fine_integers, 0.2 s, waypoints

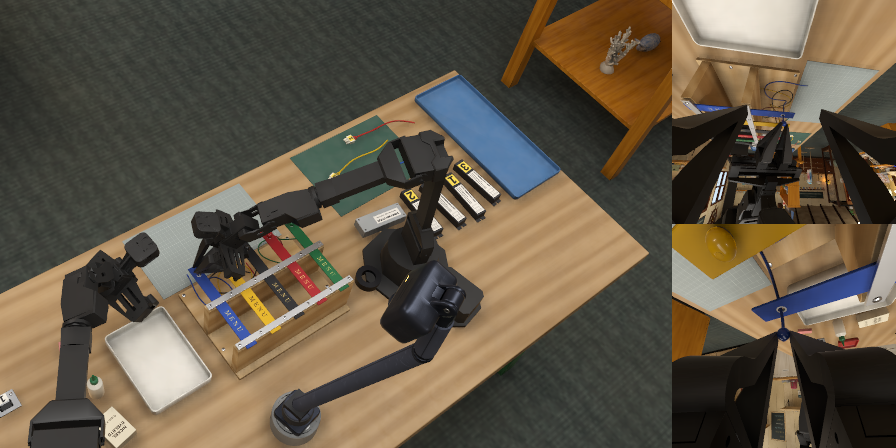R 339 -56 948, 37 55 -74, -82 57 1, 11. L 352 72 991, -7 -58 -81, 99 -12 1, 66. Camera -257 546 2343, 27 -52 -81, -76 -63 15
33912,-5639,94847,-11441,21780,4476,1068,35190,7150,99112,19935,17569,-6318,6600

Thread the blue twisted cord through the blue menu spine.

33910,-5634,94860,-11456,21781,4471,870,35194,7127,99093,19969,17564,-6324,6600
